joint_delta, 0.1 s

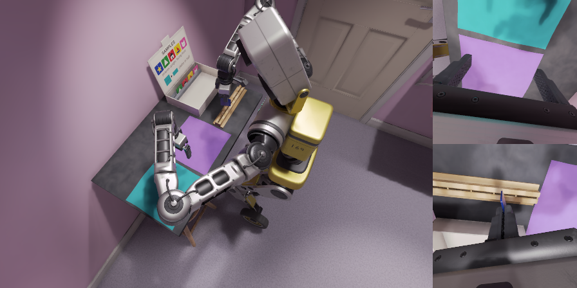R joints 121 31 -110 126 -70 73 69, 312 -82 124, 0 0 -100, -32 95 0, 2. L joints 114 66 -103 121 102 -92 -37, 363 262 139, 0 0 -100, 100 -3 0, 110. Torso joints 327. Base. Camera -10 542 933, 26 -41 -87, -88 -47 -4

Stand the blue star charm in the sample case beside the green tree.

R523492476500514479758501 B500500500
